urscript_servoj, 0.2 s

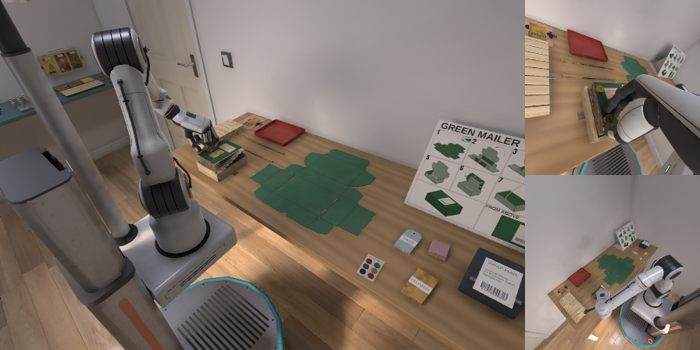R joints -59 12 117 -62 78 102, 407 318 112, 0 0 -100, 73 -68 0, 25, tips 21 43 176, 34 89 178, 9 89 177, -14 57 93, -31 56 84. Torso joints 477. Base. Camera -175 -634 749, 55 58 -60, 67 -74 -10
servoj([-1.0292, 0.2173, 2.0397, -1.0791, 1.3541, 1.7838])
rq_move(208)
set_thumb([0.021, 0.043, 0.176])
set_index([0.034, 0.089, 0.178])
set_middle([0.009, 0.089, 0.177])
set_ring([-0.014, 0.057, 0.093])
set_little([-0.031, 0.056, 0.084])
set_torso([0.477])
set_base([0.000, 0.000, 0.0000])

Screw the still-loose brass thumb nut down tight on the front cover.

servoj([-1.0113, 0.0813, 2.2137, -1.1335, 1.0442, 1.6579])
rq_move(209)
set_index([0.034, 0.088, 0.178])
set_little([-0.030, 0.056, 0.084])
set_base([0.000, 0.000, 0.0001])
